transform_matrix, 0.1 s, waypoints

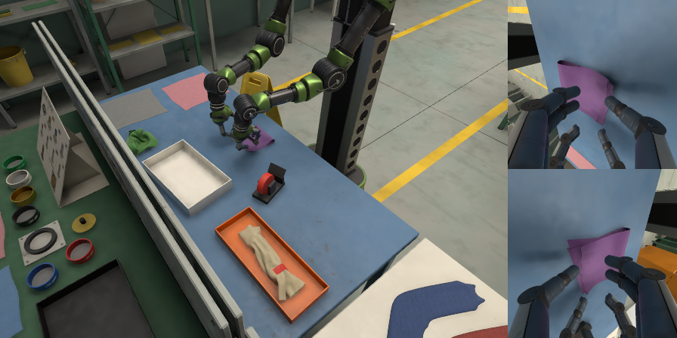R 563 -45 58, -48 24 -84, -87 0 50, 36, tips 0 -27 145, 12 26 146, -12 26 147. L 563 49 58, -49 -24 -84, 86 0 -50, 35, tips 0 27 146, 12 -25 147, -12 -26 147. Base. Camera 1140 888 944, -40 -57 -72, -80 60 -3
right matrix: -0.116 -0.868 -0.483 0.563 -0.970 -0.004 0.241 -0.045 -0.211 0.497 -0.842 0.058; gripper: 0.036; thumb: 0.000 -0.027 0.145; index: 0.012 0.026 0.146; middle: -0.012 0.026 0.147
left matrix: -0.117 0.863 -0.491 0.563 0.972 -0.002 -0.237 0.049 -0.205 -0.505 -0.839 0.058; gripper: 0.035; thumb: 0.000 0.027 0.146; index: 0.012 -0.025 0.147; middle: -0.012 -0.026 0.147
base: 0.000 0.000 0.000

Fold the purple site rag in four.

right matrix: -0.116 -0.870 -0.479 0.576 -0.971 -0.002 0.240 -0.050 -0.210 0.493 -0.844 0.076
left matrix: -0.118 0.864 -0.490 0.576 0.972 -0.001 -0.236 0.052 -0.205 -0.504 -0.839 0.076; gripper: 0.036; index: 0.012 -0.026 0.147
